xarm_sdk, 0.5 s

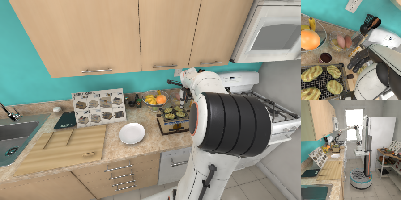R 587 -293 262, -1 0 -100, 72 -69 -1, 70, tips 21 21 177, 33 111 178, 9 113 178, -14 57 93, -30 56 85. Base. Camera 25 130 760, 78 -23 -58, -29 -96 0
arm.set_servo_cartesian([586.8, -293.4, 262.2, -179.3, 0.5, 46.1])
arm.set_gripper_position(437)
arm.move_thumb(21.1, 20.7, 176.6)
arm.move_index(33.5, 111.5, 177.8)
arm.move_middle(8.8, 112.5, 177.6)
arm.move_ring(-13.7, 57.4, 93.4)
arm.move_little(-30.4, 56.0, 84.7)
base.move(0.0, 0.0, 0.0)

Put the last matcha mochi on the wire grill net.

finish()
